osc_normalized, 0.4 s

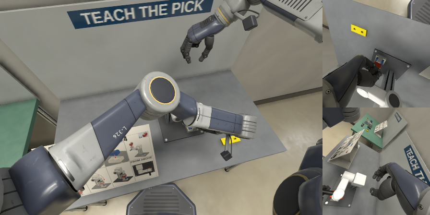R 543 -121 432, 0 0 -100, 0 100 0, 28, tips 15 25 124, 24 68 126, 6 68 126, -10 40 66, -22 39 59. L 405 -167 177, 47 73 -50, -15 63 76, 0, tips 16 -48 121, 24 -49 124, 6 -48 123, -10 -43 56, -22 -41 51. Base. Head 0 57. Camera 103 0 789, 54 0 -84, 0 -100 0

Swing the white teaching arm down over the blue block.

[0.000, -0.003, 0.000, 0.000, 0.000, 0.000, 0.43, 0.000, 0.000, 0.000, 0.000, 0.000, 0.000, 0.000, 0.000, 0.000, 0.000, 0.000, 0.000, 0.000, 0.000, 0.000, -0.004, -0.003, -0.001, 0.000, 0.000, 0.000, 1.00, -0.017, 0.057, 0.024, 0.019, -0.037, 0.020, -0.006, -0.044, 0.025, 0.000, 0.000, 0.000, 0.000, 0.000, 0.000, 0.000, 0.000, 0.000, 0.000, 0.000]
